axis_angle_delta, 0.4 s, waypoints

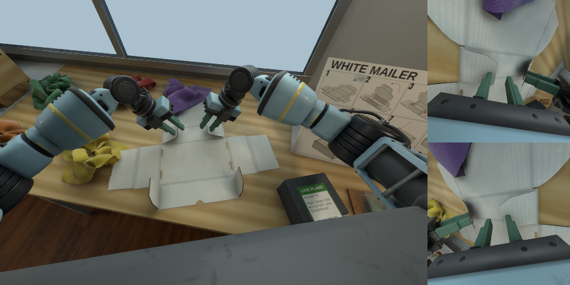R 587 -44 830, 0 52 -86, 1 -86 -52, 29. L 589 65 831, 1 -52 -85, -1 -85 52, 30. Base. Camera 194 -10 1281, 58 -8 -81, -14 -99 0

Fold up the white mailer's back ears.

right position: 2.0 -4.5 4.6; rotation: -0.96 0.28 0.09 25.1
left position: 4.4 -0.5 5.9; rotation: 0.76 -0.64 0.07 24.2; gripper: 5.8
